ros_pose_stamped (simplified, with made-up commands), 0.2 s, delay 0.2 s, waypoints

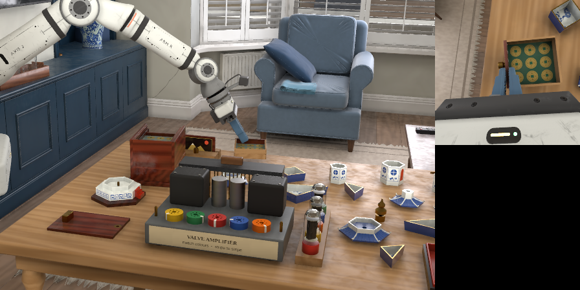R 824 -94 66, 50 -17 -85, -33 -94 0, 5. Base. Camera 286 -1696 568, 26 92 -30, 96 -27 2
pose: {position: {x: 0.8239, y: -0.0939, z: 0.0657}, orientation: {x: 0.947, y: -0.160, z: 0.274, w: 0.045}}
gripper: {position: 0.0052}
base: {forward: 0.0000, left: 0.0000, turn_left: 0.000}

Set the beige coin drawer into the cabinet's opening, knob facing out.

pose: {position: {x: 0.8012, y: -0.0788, z: 0.1074}, orientation: {x: 0.948, y: -0.155, z: 0.275, w: 0.049}}
gripper: {position: 0.0002}
base: {forward: 0.0002, left: 0.0000, turn_left: 0.000}
